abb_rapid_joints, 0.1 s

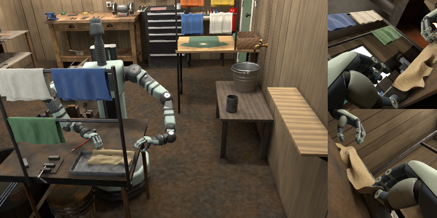R joints 98 17 19 105 -63 38 -100, 532 -8 759, 58 40 -71, 47 55 69, 0, tips 12 38 102, 19 46 104, 4 46 104, -11 43 102. L joints 56 48 97 54 -21 -63 -100, 591 221 765, 32 -76 -56, -22 52 -83, 40, tips 10 -12 102, 20 -65 108, 0 -66 106, -11 -65 102. Torso joints 592. Base. Camera 1912 309 1724, -88 4 -47, 7 100 -4
T_ROB_R: MoveAbsJ [97.6,17.2,19.3,105.2,-63.2,37.6,-99.8], vmax, fine, tool0;
T_ROB_R: g_MoveTo 0.0;
T_ROB_R: Set_thumb [12.0,38.2,101.7];
T_ROB_R: Set_index [19.4,46.0,104.1];
T_ROB_R: Set_middle [4.1,45.7,103.9];
T_ROB_R: Set_ring [-10.6,42.7,102.4];
T_ROB_L: MoveAbsJ [56.1,47.6,96.7,54.3,-20.8,-63.2,-100.3], vmax, fine, tool0;
T_ROB_L: g_MoveTo 40.4;
T_ROB_L: Set_thumb [10.3,-12.1,102.2];
T_ROB_L: Set_index [20.5,-64.7,107.6];
T_ROB_L: Set_middle [0.5,-65.6,106.1];
T_ROB_L: Set_ring [-10.8,-64.9,102.2];
Set_torso [592.1];
Set_base [0.0,0.0,0.0];

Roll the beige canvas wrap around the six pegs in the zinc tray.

T_ROB_R: MoveAbsJ [97.5,17.2,19.3,105.2,-63.2,37.6,-99.9], vmax, fine, tool0;
T_ROB_R: Set_thumb [16.1,57.1,91.4];
T_ROB_R: Set_index [16.6,34.2,98.6];
T_ROB_R: Set_middle [4.2,40.0,101.5];
T_ROB_R: Set_ring [-10.6,42.5,102.4];
T_ROB_L: MoveAbsJ [52.5,44.5,101.7,49.2,-22.5,-67.4,-99.6], vmax, fine, tool0;
T_ROB_L: g_MoveTo 42.9;
T_ROB_L: Set_thumb [10.7,-11.2,102.6];
T_ROB_L: Set_index [18.9,-67.4,106.3];
T_ROB_L: Set_middle [0.6,-67.2,106.0];
T_ROB_L: Set_ring [-10.7,-67.2,102.2];
